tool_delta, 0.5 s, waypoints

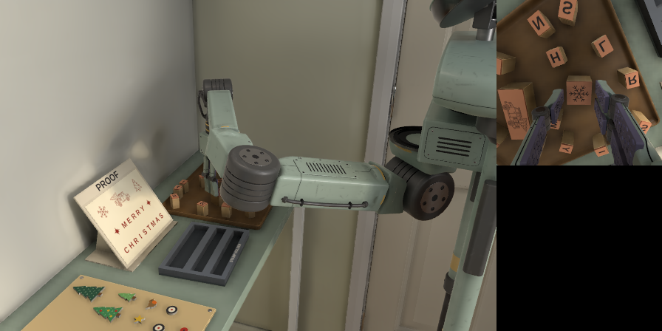R -72 574 1119, 0 100 0, -76 0 -66, 43. Base. Camera 633, 0 42 91, 100 0 0

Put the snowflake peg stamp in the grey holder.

R500500520500500501460
